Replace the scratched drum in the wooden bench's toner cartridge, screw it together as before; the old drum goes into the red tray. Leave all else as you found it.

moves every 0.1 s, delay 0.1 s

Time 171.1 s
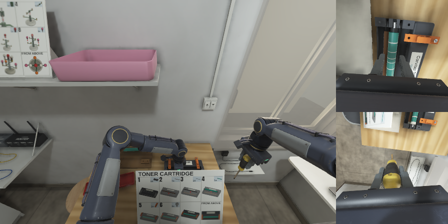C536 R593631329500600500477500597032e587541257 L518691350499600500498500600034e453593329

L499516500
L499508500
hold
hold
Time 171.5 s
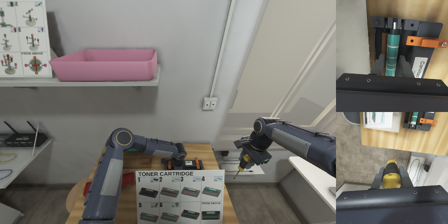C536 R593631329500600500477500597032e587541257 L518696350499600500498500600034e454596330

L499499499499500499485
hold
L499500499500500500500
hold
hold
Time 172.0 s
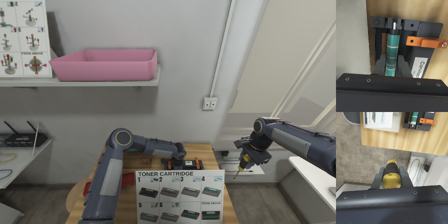C536 R593631329500600500477500597032e587541257 L518696350500600500498500600023e454596330

hold
L499499499500500500495
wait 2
L499491499
L499481499
L497470500e491487496
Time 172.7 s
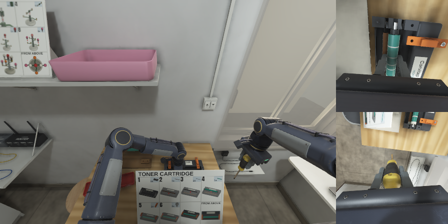C536 R592631329500600500477500597032e587541257 L518692350500600500498500600023e453594329

L491464499
L479468500500499500500
L468478501500498500500
L456490501500498500500
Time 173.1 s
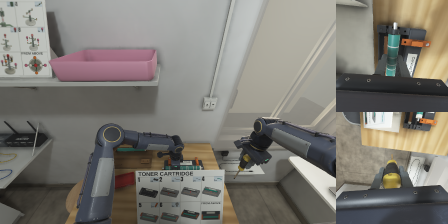C536 R592631329500600500477500597032e587541257 L509679350500600500497500600023e444585326

L448498502500498500500e459493489
L442502503500497500500
L444502503500497500500
L443502502500497500500
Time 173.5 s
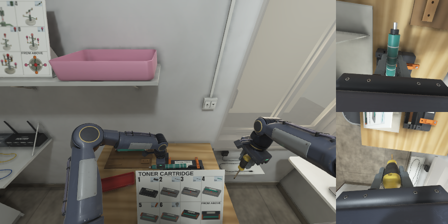C536 R593631329500600500477500597032e588541257 L487679352500600500493500600023e427581320

L443502501500497500500e463496481
L442502499500496500500e463497479
L443502497500496500500e466496477
L444502494500497501500e469495476
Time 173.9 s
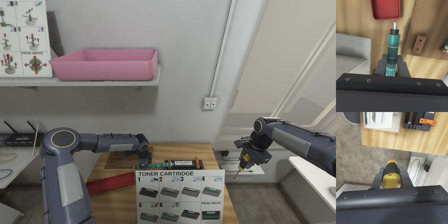C536 R593631329500600500477500597032e588541257 L462681351500600500488500599023e411579310

L444502491500497501500
L444502488500497500500
L445502485500497500500
L447502483500497500500
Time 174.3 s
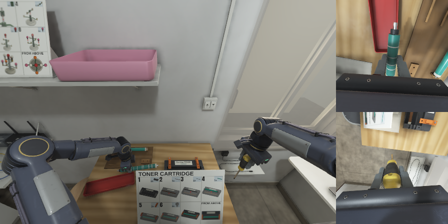C536 R593631329500600500477500597032e588541257 L439682347500600500484500599023e400576298

L447502481500497500500
L447502480500497500500e480496468
L448502480500497500500e482498469
L449502481500497500500e485498471
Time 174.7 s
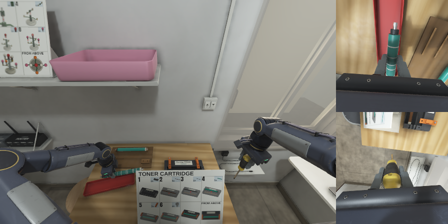C536 R593631329500600500477500597032e588541257 L416683339500600500480500598023e392574284

L450502482500497501500e487498473
L460503485500498501500
L470506488500498501500
L483510493
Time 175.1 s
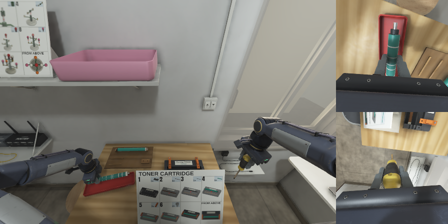C536 R593631329500600500477500597032e588541258 L399685332499600500476500597023e387574275

L493513497
L499509499
hold
hold
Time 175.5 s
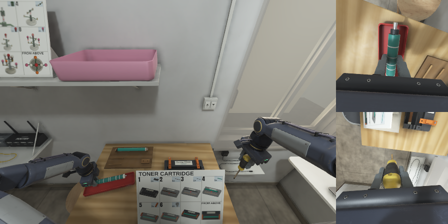C536 R593631329500600500477500597032e588541257 L397689331499600500476500597023e386576276

L500499499
L501500499
L505503500
L510506501
L512510502
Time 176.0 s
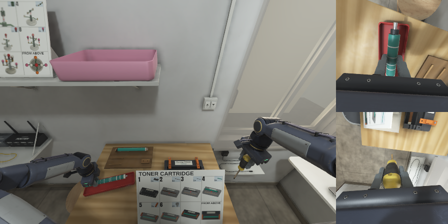C536 R593631329500600500477500597032e588541257 L399691332499600500476500597023e386577278

L512514501
L508516500500500499500
L504515500
L501513499
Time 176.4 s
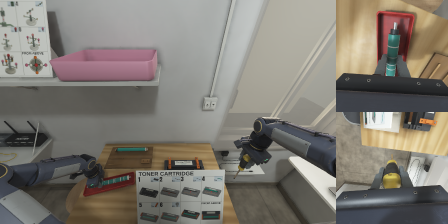C536 R593631329500600500477500597032e588541257 L402697332500600500476500597023e386581282

L501511499501500500514
L500506500501500500510
hold
hold
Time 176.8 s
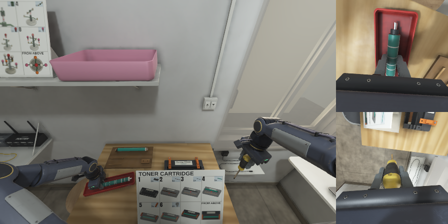C536 R593631329500600500477500597032e588541257 L402701333500600500476500597036e385583283

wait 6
L501499499
hold
hold
hold
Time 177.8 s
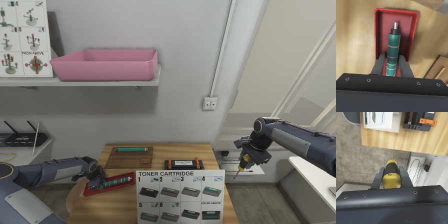C536 R593631329500600500477500597032e588541257 L402701332500600500476500597033e385583283

L501491499
L501481500500500500504
L502471504e504485491
L504467512500501500500e505486494
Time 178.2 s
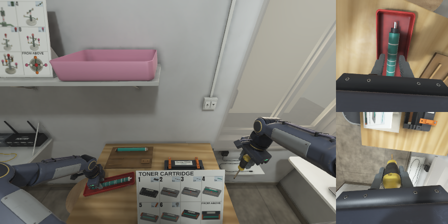C536 R593631329500600500477500597032e588541257 L403692334500600500476500597037e386579281

L507473525500503500497e506496507
L511483539500504500500e506508521
L514492548500505500500e507518531
L515497553500506500500e510523537
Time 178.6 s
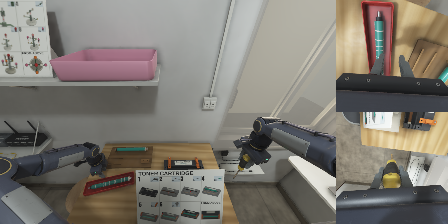C536 R593631329500600500477500597032e588541258 L406685349500600500481500598034e389581288

L515499554500506501500e514525539
L515499555500505501500e517527539
L515499554501505500500
L515499554501505500500
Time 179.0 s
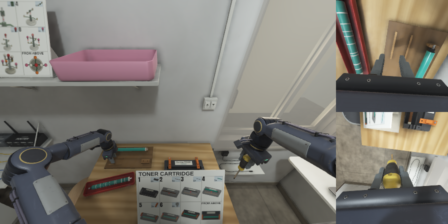C536 R593631329500600500477500597032e588541257 L413685373500600500489500599034e396592304

L515499552501505500500
L514499548501505500500
L510499535501504501500
L506499524501503501500
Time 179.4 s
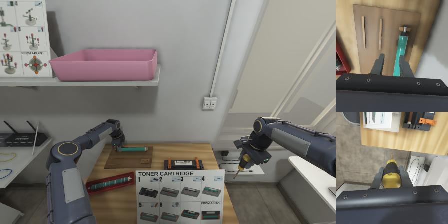C536 R593631329500600500477500597032e588541257 L418685392500600500496500600034e408603318

L502499511
L500499503
hold
L500499499
L500500499
L500505499
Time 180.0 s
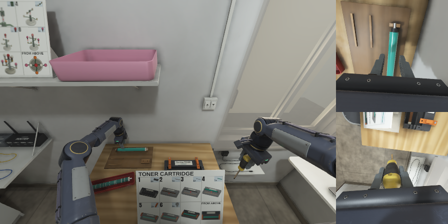C536 R593631329500600500477500597032e588541257 L419685396500600500497500600034e411605320

L500512500
L500520500
L501524500
L501522499
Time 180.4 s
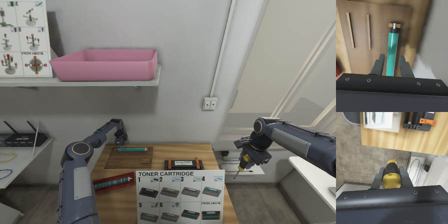C536 R593631329500600500477500597032e588541257 L419692396500600500497500600034e412610322

L500515500500500500500
L500508499
hold
hold
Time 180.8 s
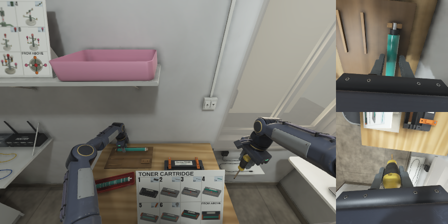C536 R593631329500600500477500597032e588541257 L419698396500600500498500600034e413612322

L500499499500500500483
hold
hold
hold
hold
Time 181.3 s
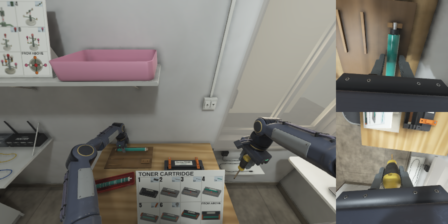C536 R593631329500600500477500597032e588541257 L419698396500600500498500600023e413613322

hold
hold
L500499499500500500492
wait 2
L500491499
L501481499e497493497
L503469498
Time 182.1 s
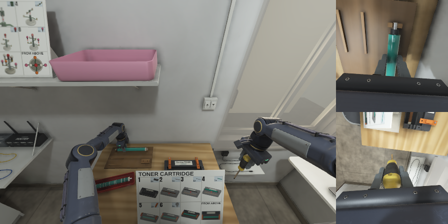C536 R593631329500600500477500597032e588541257 L419696396499600500498500600023e412611322

L507463495
L518467490
L530477485
L540487480
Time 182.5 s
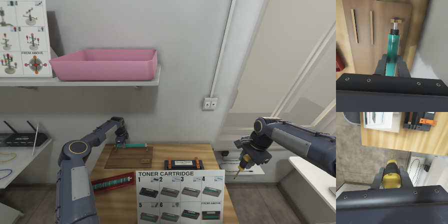C536 R593631329500600500477500597032e588541257 L425682393499600500498500600023e411599319

L547495476
L551499474e506486499
L551499474e508489501
L550499474e512490503
